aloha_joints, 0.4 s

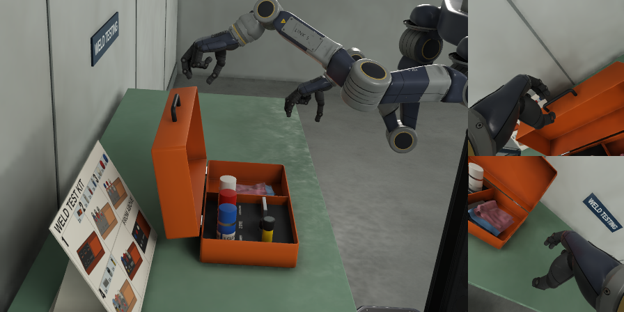R joints -19 6 26 133 3 -93 -6, 417 -211 202, 14 0 -99, 99 1 14, 80, tips 15 -1 124, 24 94 125, 6 94 125, -10 40 66, -22 39 59. L joints 18 94 -66 54 49 -68 35, 743 129 408, 25 0 -97, -97 0 -25, 37, tips 15 -21 124, 24 -73 125, 6 -73 125, -10 -40 66, -22 -39 60. Torso joints 636. Base. Camera 687 1608 837, -3 -92 -40, -100 0 7
[0.305, 1.636, -1.151, 0.936, 0.863, -1.189, 0.611, 0.39, 0.015, -0.021, 0.124, 0.024, -0.073, 0.125, 0.006, -0.073, 0.125, -0.010, -0.040, 0.066, -0.022, -0.039, 0.060, -0.339, 0.103, 0.445, 2.315, 0.047, -1.629, -0.105, 0.83, 0.015, -0.001, 0.124, 0.024, 0.094, 0.125, 0.006, 0.094, 0.125, -0.010, 0.040, 0.066, -0.022, 0.039, 0.059, 0.636, 0.000, 0.000, 0.000]

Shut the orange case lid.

[0.176, 1.625, -1.141, 0.650, 0.854, -1.046, 0.491, 0.39, 0.015, -0.020, 0.124, 0.024, -0.073, 0.125, 0.006, -0.073, 0.125, -0.010, -0.040, 0.066, -0.021, -0.038, 0.059, -0.339, 0.104, 0.445, 2.316, 0.048, -1.630, -0.105, 0.83, 0.015, -0.001, 0.124, 0.024, 0.094, 0.125, 0.006, 0.094, 0.125, -0.010, 0.040, 0.066, -0.021, 0.039, 0.059, 0.636, 0.000, 0.000, 0.000]
